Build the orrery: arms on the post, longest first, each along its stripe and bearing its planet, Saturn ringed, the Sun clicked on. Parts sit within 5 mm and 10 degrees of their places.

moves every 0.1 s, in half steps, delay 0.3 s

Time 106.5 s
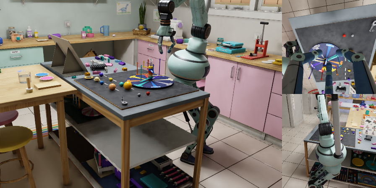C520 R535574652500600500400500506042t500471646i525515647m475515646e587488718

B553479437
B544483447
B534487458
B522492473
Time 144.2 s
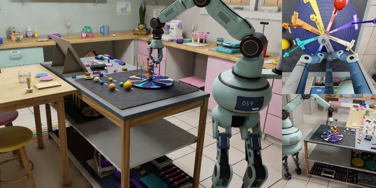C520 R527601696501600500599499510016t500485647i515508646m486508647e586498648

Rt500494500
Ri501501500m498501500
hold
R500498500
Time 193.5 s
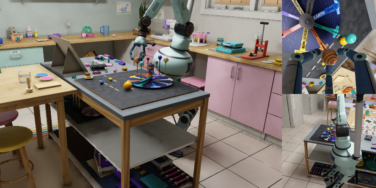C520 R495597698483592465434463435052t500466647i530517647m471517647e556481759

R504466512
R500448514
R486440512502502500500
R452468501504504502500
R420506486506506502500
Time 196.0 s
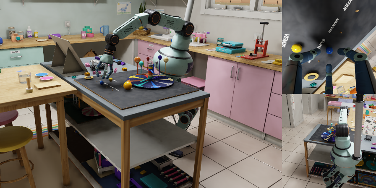C520 R438626686477595480428469438053t500466647i530517647m470517647e518533745

R496518494
R494526492t500505500i496498500m505497500
R494528492t500505500i495498500m504498500
R494526494t500502499i497499499m503498499
R496524494t500504499i495497499m505497498
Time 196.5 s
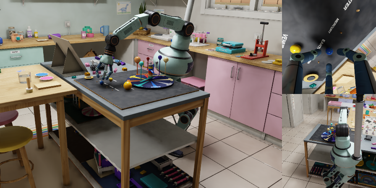C520 R438627685477595480428469438046t500469647i528516647m473515647e518535745

R496516496t500502499i498499499m503498499
R498510498t500503499i497498499m504498499
Rt500499501i501501501m499501501
Rt500499501i501500501m498501501
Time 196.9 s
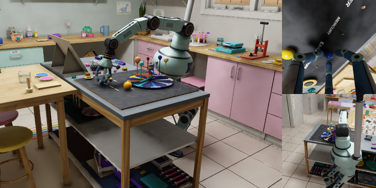C520 R437633684477595480428469438035t500474646i523513646m479512646e516543744

hold
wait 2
R500502500t500505500i496498500m504498500
R498504500
Rt500505500i496498500m504498500
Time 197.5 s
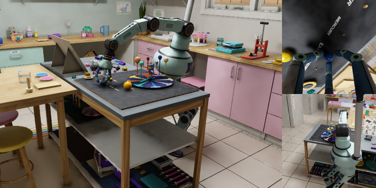C520 R436634683477595480428469438035t500474646i523513647m478513646e516543744

R500502500t500505500i496498500m504498500
Rt500504500i496498500m504498500
Rt500505500i496498500m504497500
Rt500501500i499500500m501499500
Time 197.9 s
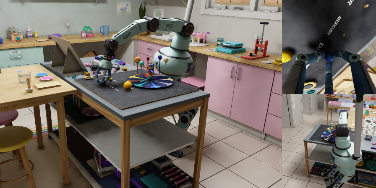C520 R436634684477595480428469438026t500480646i519511647m482511647e516544745

Rt500504498i495497497m505497497
R498500500t500507496i491495495m509495495
R500490500t500508496i490494495m510494495
R500478500i491495496
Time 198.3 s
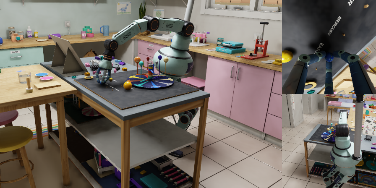C520 R436634684477595480428469438023t500481647i517510647m483510647e516544745

R504460500
R510444500
R524426501i492494496
R542418501502502500500
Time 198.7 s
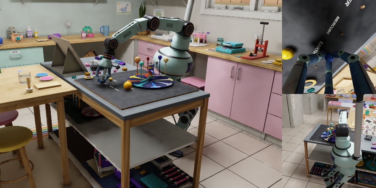C520 R436631684477595480428469438021t500482646i516510646m484509646e516542745

R560418499502504500500
R570426500500504500500
R576434502500504500500
R582442502502504498500
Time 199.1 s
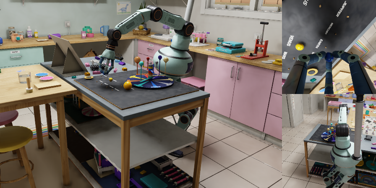C520 R443615684476595480427469439021t500482646i516509646m484509646e521526745

R586448502502506498500
R590450500500506498500
R590456500500506498500
R592460500502506500500
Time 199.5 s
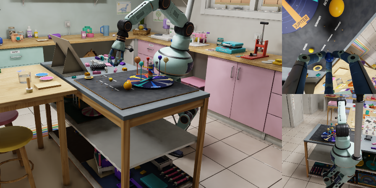C520 R460601684475595481426469441021t500482646i516509646m484509646e534506746

R592466502502506500500
R596468502500506498500
R598474500500506498500
R598480500
